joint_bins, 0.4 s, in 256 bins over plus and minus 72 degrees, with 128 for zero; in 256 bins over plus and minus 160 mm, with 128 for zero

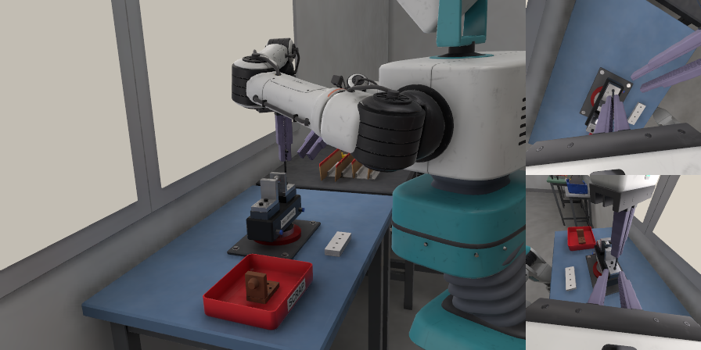R joints 67 44 -56 82 -63 74 -59, 531 -99 1050, 0 82 -58, 100 -1 0, 24. L joints 101 -1 -88 55 -83 98 27, 534 -21 1059, 0 0 -100, -50 -86 0, 4. Torso joints 392. Base. Camera -344 812 1355, 73 -63 -27, -66 -75 -6

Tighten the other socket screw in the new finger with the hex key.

128 128 128 128 128 128 128 47 127 128 130 127 126 129 36 1 128 128 128 128
